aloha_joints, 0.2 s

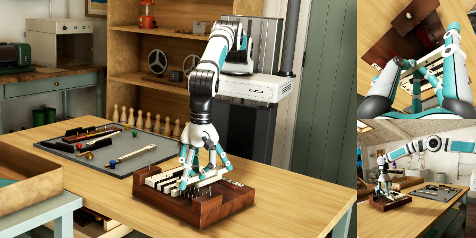R joints -13 71 38 1 71 120, 782 176 896, -1 1 -100, -28 -96 -1, 8, tips 0 -13 145, 95 -31 143, 7 9 145, -6 9 146, -99 -32 140. Torso joints 703. Base. Camera 1815 628 1358, -86 -43 -26, -46 89 5
[-0.234, 1.244, 0.665, 0.014, 1.235, 2.086, 0.05, 0.000, -0.013, 0.145, 0.095, -0.031, 0.143, 0.007, 0.009, 0.145, -0.006, 0.009, 0.146, -0.099, -0.032, 0.140, 0.703, 0.000, 0.000, 0.000]

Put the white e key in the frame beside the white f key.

[-0.235, 1.273, 0.621, 0.014, 1.263, 2.113, 0.07, 0.000, 0.014, 0.125, 0.100, -0.032, 0.139, -0.002, -0.012, 0.130, 0.004, -0.014, 0.129, -0.100, -0.033, 0.140, 0.703, 0.000, 0.000, 0.000]
